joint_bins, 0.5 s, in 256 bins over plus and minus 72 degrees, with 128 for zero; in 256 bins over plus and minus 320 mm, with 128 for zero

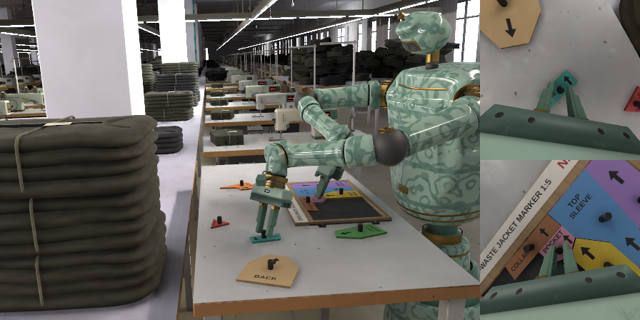R joints 98 21 -113 121 -148 107 114, 399 -109 25, 25 -24 -94, -69 -72 0, 13. L joints 85 14 -87 57 87 -95 -69, 658 158 24, 28 20 -94, 58 -81 0, 25. Torso joints 310. Base. Camera 924 1279 491, -17 -96 -23, -98 19 -3

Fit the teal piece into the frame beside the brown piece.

130 129 130 129 130 129 127 64 130 129 129 131 130 124 130 0 128 128 128 128
